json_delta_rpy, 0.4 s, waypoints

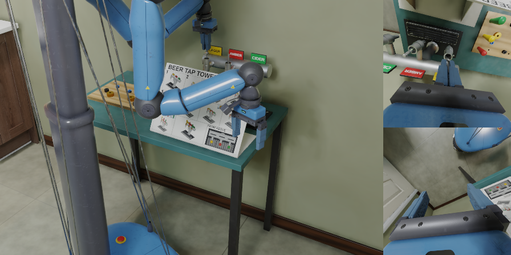R 290 -401 231, 1 -1 -100, 0 100 -1, 94. L 598 145 320, 10 -1 -99, -35 94 -5, 7. Base. Camera -616 -1202 969, 55 66 -50, 76 -64 -1

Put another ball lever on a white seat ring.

{"right": {"position": {"x": -0.2, "y": 0.1, "z": -0.1}}, "left": {"position": {"x": 1.8, "y": 0.5, "z": -22.8}, "rotation": {"roll": 0.5, "pitch": 5.3, "yaw": 0.0}, "grip": 0.00}, "base": {"forward": -0.1, "left": -0.2, "turn_left": 0.0}}
